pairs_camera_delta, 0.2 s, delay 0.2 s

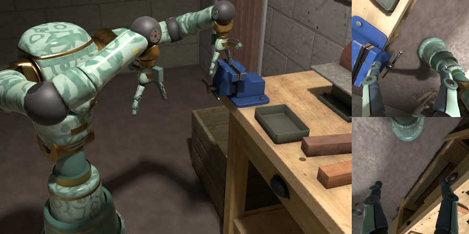R -60 -30 947, 2 87 50, 66 -39 65, 83, tips 0 -50 96, 0 49 97. L 140 -155 1264, 2 87 50, -66 39 -65, 83, tips 0 50 96, 0 -49 97. Camera 839, -2 -87 -50

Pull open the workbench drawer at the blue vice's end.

R: position x=+0 y=+11 z=+6 rotation rx=+0.0 ry=+0.0 rz=+0.0 | L: position x=+0 y=+11 z=+7 rotation rx=+0.0 ry=+0.1 rz=-0.1
